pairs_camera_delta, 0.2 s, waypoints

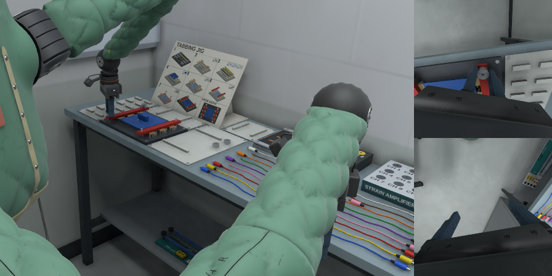R 186 153 758, -6 92 39, 19 -38 91, 110. L -378 -99 1781, -5 92 39, -43 -37 82, 25. Base. Camera 1500, 5 -92 -39

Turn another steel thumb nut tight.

R: position x=+0 y=+0 z=+0 | L: position x=+0 y=+1 z=+0 rotation rx=-0.3 ry=+5.0 rz=+2.2 grip=-12 | base forward=+0 left=+0 turn_left=+0.0
